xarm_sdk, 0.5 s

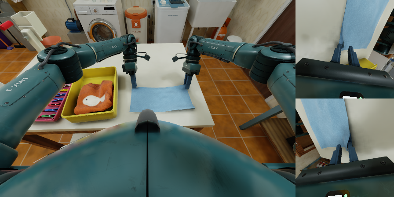R 499 -210 905, -51 8 -86, 86 2 -51, 20. L 501 71 910, -51 -9 -85, -86 -1 52, 20. Base. Head 0 55. Camera 101 0 1356, 57 0 -82, 0 -100 0
right.set_servo_cartesian([499.4, -210.0, 904.7, -149.1, -4.2, 88.6])
right.set_gripper_position(152)
left.set_servo_cartesian([501.5, 70.9, 910.0, 148.8, -4.3, -86.7])
left.set_gripper_position(155)
base.move(0.0, 0.0, 0.0)
head.move(-0.1, 55.0)

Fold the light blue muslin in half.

right.set_servo_cartesian([522.0, -209.3, 913.5, -154.0, -4.4, 88.9])
left.set_servo_cartesian([524.2, 71.3, 919.1, 154.2, -4.6, -87.1])
base.move(0.0, 0.1, 0.0)
head.move(-0.2, 55.0)
